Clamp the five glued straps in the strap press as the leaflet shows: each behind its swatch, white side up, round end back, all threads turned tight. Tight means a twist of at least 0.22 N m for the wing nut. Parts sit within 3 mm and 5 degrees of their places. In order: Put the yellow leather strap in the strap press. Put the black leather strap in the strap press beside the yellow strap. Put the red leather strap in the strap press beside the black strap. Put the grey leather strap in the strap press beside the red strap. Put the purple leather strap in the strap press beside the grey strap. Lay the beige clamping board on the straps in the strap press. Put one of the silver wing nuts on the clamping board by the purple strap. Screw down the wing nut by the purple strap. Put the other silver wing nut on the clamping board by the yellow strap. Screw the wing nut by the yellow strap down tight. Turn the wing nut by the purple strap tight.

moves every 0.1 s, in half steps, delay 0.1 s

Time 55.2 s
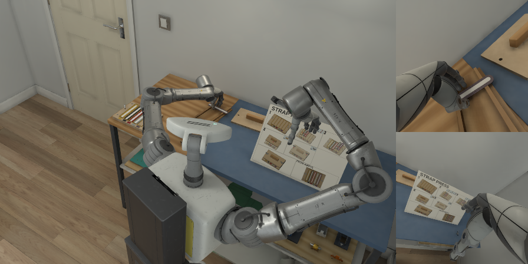C540 R601716496499600499578501563103t509490633i525612635m507613635r489613631e627690411 L539811667502600502436502423030t515472635i525426636m507426635r490457571e453748591

hold
Lt500497500i500503500m500502500
Lt501494500i500507500m500505500
hold
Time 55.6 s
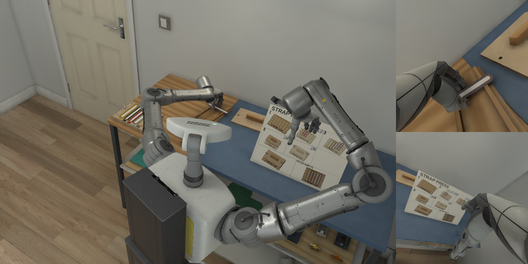C540 R601716496499600499578501563103t509490633i525612635m507613635r489613631e627690411 L539811667502600502436502423024t515470635i526429636m507429635r490457571e453749591

Lt500498499i500502499m500501500
L499496496t500498499i500501499r500500499
L499488496r500500498
L499480496
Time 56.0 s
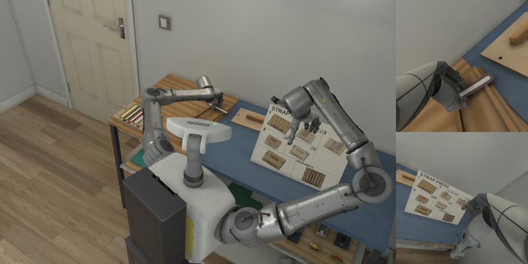C540 R601716496499600499578501563103t509490633i525612635m507613635r489613631e627690411 L539810667502600502436502423023t515469634i526430636m507429635r490457570e453748591

L500472498
L500472498
hold
L501492496
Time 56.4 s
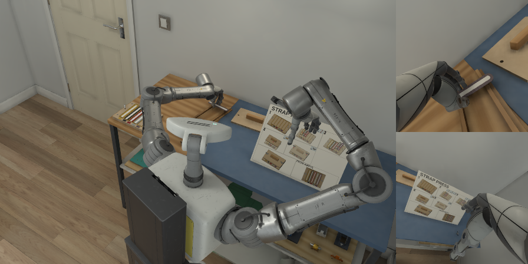C540 R601716496499600499578501563103t509490633i525612635m507613635r489613631e627690411 L539806667502600502436503423023t515469634i526430636m507429635r490457569e452746591

hold
hold
L487468495500494500500
L469438488502484500500
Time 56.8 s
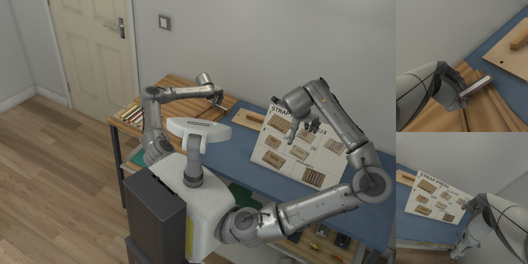C540 R601716497499600499578501563103t509490633i525612635m507613635r489613631e627690411 L538804667501600502438502422023t515469634i526430636m507429635r490457569e451745591

L435430475502468502500e444454485
L404444463501454504500
L383460457501444506500
L374478455501438506500
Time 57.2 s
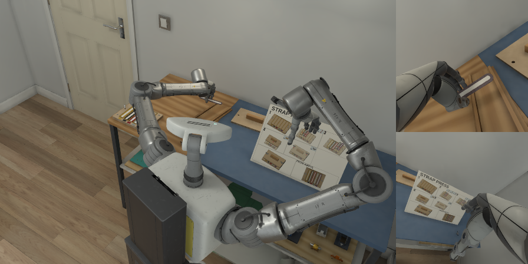C540 R601716496499600499578501563103t509490633i525612635m507613635r489613631e627690411 L520792661499600504464503407023t515469634i526430636m507429635r490457569e436736586

L372490456499436506500
L370496454497436507500
L370498454498438509500
L370498454498436509500
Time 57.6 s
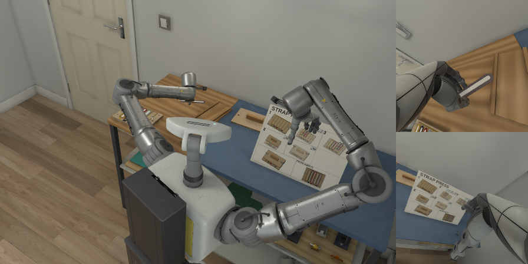C540 R601716496499600499578501563103t509490633i525612635m507613635r489613631e627690411 L493791651494600503509503400023t515469634i526430636m507429635r490457569e421728578

L370500456495436507500
L370500456495436507500
L370504456493436508500
L370508454493436508500
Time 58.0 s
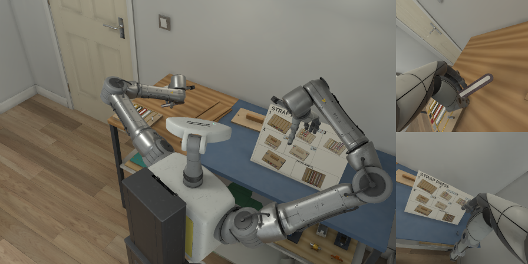C540 R601716496499600499578501563103t509490633i525612635m507613635r489613631e627690411 L466792642491600497552502415023t515469634i526430636m507429635r490457569e412722570

L372518456493438508500
L381530460493442506500
L410548470495456505500
L444558479497472505500
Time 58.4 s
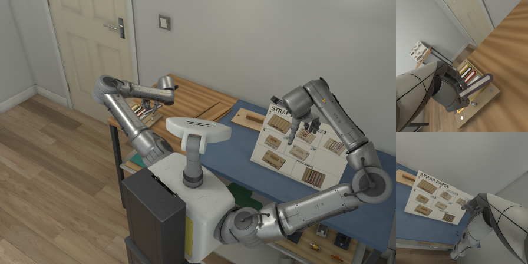C540 R601716496499600500578501563103t509490633i525612635m507613635r489613631e627690411 L442798634490599490581502441023t515469634i526430636m507429635r490457569e408717564

L475556489
L493544495498496500500
L497522497
L499506496
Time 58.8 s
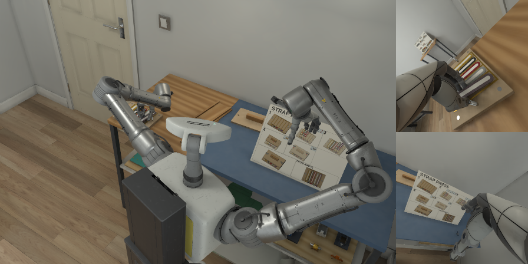C540 R601716496499600499578501563103t509490633i525612635m507613635r489613631e628690411 L439808633490599488584502446023t515469634i526430635m507429635r490457569e409720566

hold
hold
L500496498500496502500
L500496498502494502500
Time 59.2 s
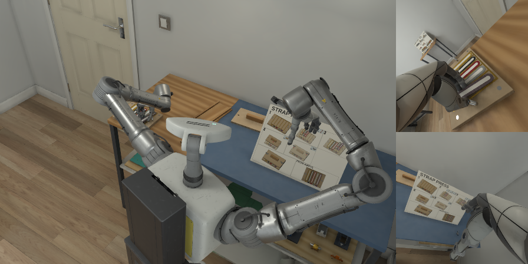C540 R601716496499600499578501563103t509490633i525612635m507613635r489613631e627690411 L439808633490599488585502447023t515469634i526430635m507429635r490457569e409720567

L500496500502494500500
L500496498500494500500r500500499
L500496498t500499500i499500500
Lt500501500i500499500m500499500r500500501
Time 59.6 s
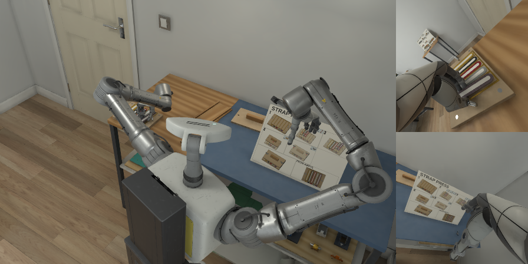C540 R601716496499600499578501563103t509490633i525612635m507613635r489613631e627690411 L439807633490599488587503450023t515469634i526430635m507429635r490457569e409721567

Lr500500501
Lt500501500i501498500m500498500
Lt500501500i500498500
Lt500503500i500497500m500498500
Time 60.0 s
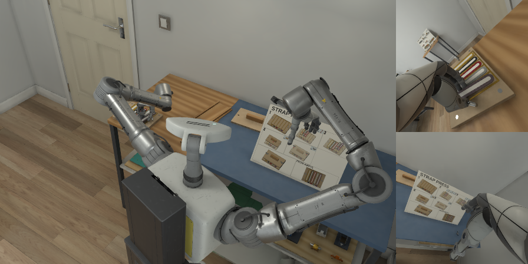C540 R601716496499600499578501563103t509490633i525612635m507613635r489613631e627690411 L439807633490599488587503450026t515470634i526429635m507427635r490457570e409721567

Li500498500
Lt500503500
hold
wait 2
L499476494
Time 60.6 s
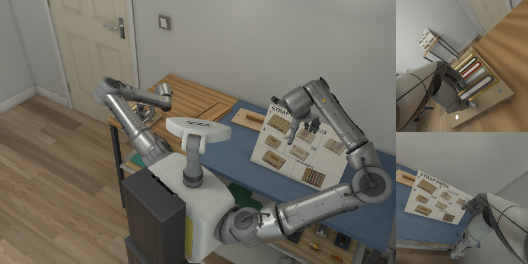C540 R601716496499600499578501563103t509490633i525612635m507613635r489613631e628690411 L439807633490599488587503450031t515473634i526427635m507426635r490457570e409721567

L498452492
L510432492502504500500t500499500i500499500
L532424495500510500500t500501500i500498500m500498500r500500501
L569430500500520500500t500502500i500496500m500497500
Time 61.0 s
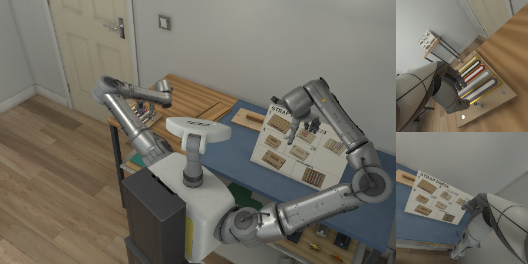C540 R601716496499600499578501563103t509490633i525612635m507613635r489613631e627690411 L440797633490599489586503448031t515473634i526426635m507426635r490457570e408717564

L601444503502528500500r500500501
L621462503502534498500r500500501
L628478504502536498500e544530546
L631488503501538496500
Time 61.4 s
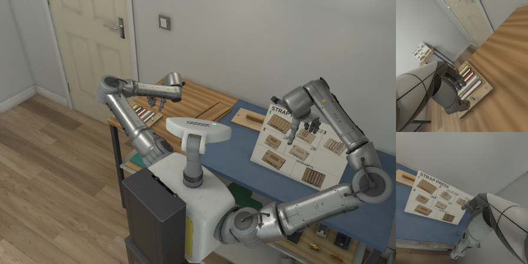C540 R601716496499600499578501563103t509490633i525612635m507613635r489613631e628690411 L461787634489599492573503432036t514475634i526423635m507423635r490457571e414722571

L633494502503540495500
L631500501501538496500
L631498503501538496500
L631498503501538496500e572532542
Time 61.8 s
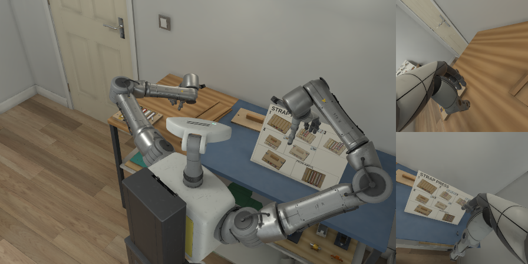C540 R601716496499600499578501563103t509490633i525612635m507613635r489613631e627690411 L489786635489599496552502414036t514475634i526423635m507423635r490457571e427729581

L629500503503538495500e575528537
L629500501503538493500
L629498503501538494500
L629498503501538494500
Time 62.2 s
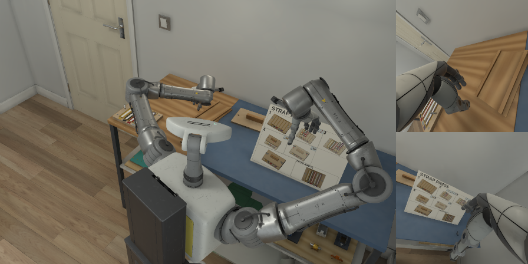C540 R601716496499600499578501563103t509490633i525612635m507613635r489613631e627690411 L517786636492600499526501404036t514475634i526423635m507423635r490457571e443735588

L631500503501538496500
L631498503501538494500e585520517
L629498503501538494500
L629498503501540494500
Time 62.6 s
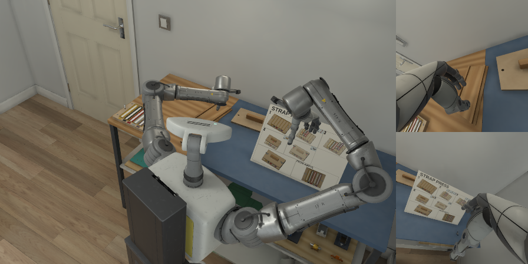C540 R601716496499600499578501563103t509490633i525612635m507613635r489613631e627690411 L545786638494600500499500400036t514475634i526423635m507423635r490457571e461739592

L628502504501538494500
L628506506501538494500
L628512506501538494500e597522494
L620528505499536494500e596524488
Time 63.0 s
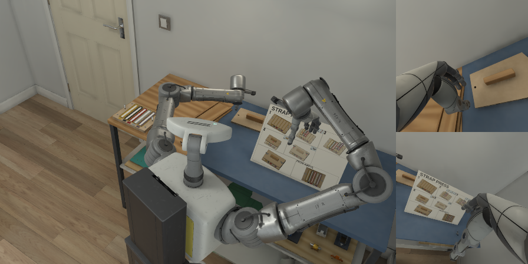C540 R601716496499600499578501563103t509490633i525612635m507613635r489613631e627690411 L572787639497600500471499404036t514475634i526423635m507423635r490457571e481743592

L607540504501532494500e586526484
L574552503501522496500e564534484
L541552501501512496500
L513534501
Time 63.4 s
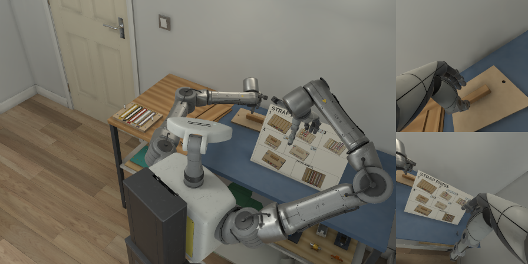C540 R601716496499600500578501563103t509490633i525612635m507613635r489613631e627690411 L592796640498600500453499412036t514475634i526423635m507423635r490457571e495748589

hold
L496500499
hold
hold
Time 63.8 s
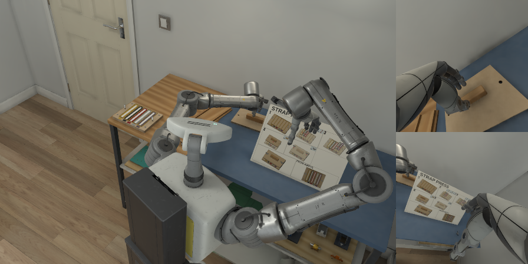C540 R601716496499600500578501563103t509490633i525612635m507613635r489613631e627690411 L593799640500600500452500412036t514475634i526423635m507423635r490457571e495750589

hold
L497510497
L497522495
L499530496500502500500
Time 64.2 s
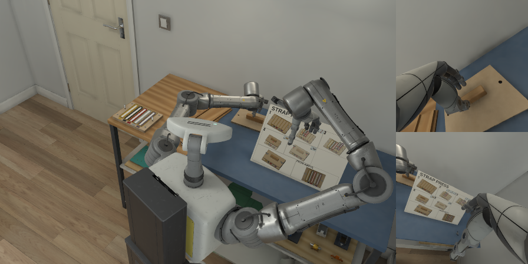C540 R601716496499600500578501563103t509490633i525612635m507613635r489613631e627690411 L593801640500600500452500412036t514475634i526423635m507423635r490457571e494751589

L500532498
L498530498
L497524497
L497512497
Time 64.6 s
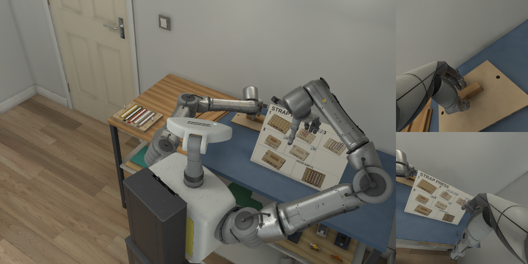C540 R601716496499600500578501563103t509490633i525612635m507613635r489613631e627690411 L593807640500600500451500413036t514475634i526423635m507423635r490457571e494755589

hold
L500498498
Lt500498500i500502500m499502500
Lt501494500i500505500m499506500
Lt501491500i500508500m500509500
